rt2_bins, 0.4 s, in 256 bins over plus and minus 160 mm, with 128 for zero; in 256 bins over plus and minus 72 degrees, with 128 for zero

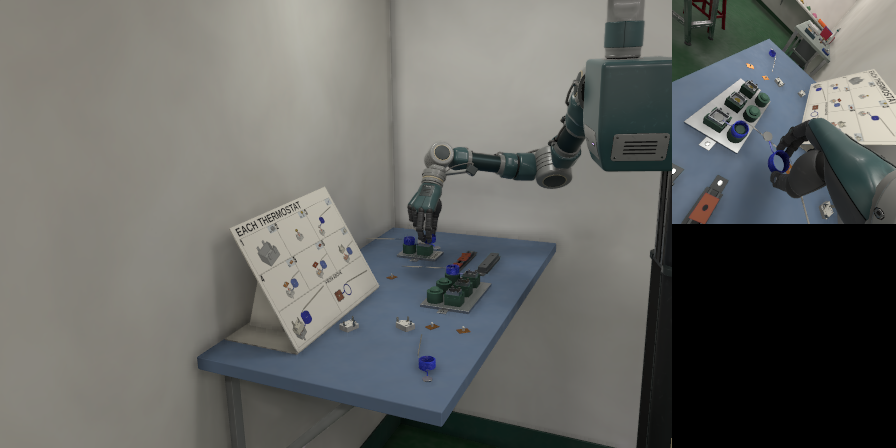R 465 -242 117, 2 -1 -100, 31 95 -1, 28, tips 15 26 125, 24 69 126, 6 68 125, -10 42 58, -21 41 53. Base. Camera 365 1502 642, 19 -94 -27, -98 -19 -5

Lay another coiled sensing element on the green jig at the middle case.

0 102 201 113 127 129 183 221 128 128 128 128 128 128 128 128 128 128 128 128 128 128 128 128 128 128
